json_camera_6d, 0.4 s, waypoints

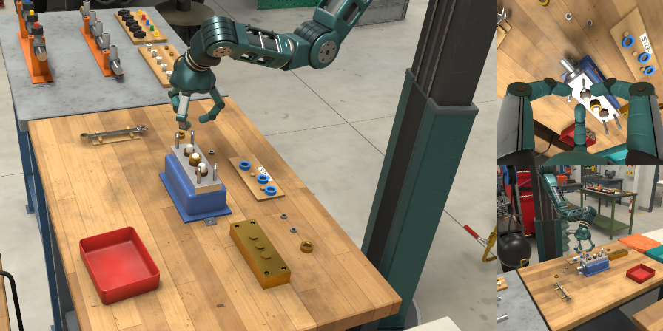R -131 -96 1329, -10 83 55, 70 45 -55, 34, tips 0 -25 137, 22 13 136, -22 13 137. Base. Camera 807, 9 -83 -55
{"arm": {"position": [-0.131, -0.096, 1.329], "rotation": [0.707, -0.333, 0.623, 0.700, 0.451, -0.554], "gripper": 0.034, "thumb": [0.000, -0.025, 0.137], "index": [0.022, 0.013, 0.136], "middle": [-0.022, 0.013, 0.137]}, "base": [0.000, 0.000, 0.000]}

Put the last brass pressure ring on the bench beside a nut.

{"arm": {"position": [-0.115, -0.047, 1.271], "rotation": [0.586, -0.403, 0.703, 0.805, 0.388, -0.449], "gripper": 0.034, "thumb": [0.000, -0.025, 0.137], "index": [0.022, 0.012, 0.136], "middle": [-0.022, 0.013, 0.137]}, "base": [0.000, 0.000, 0.000]}
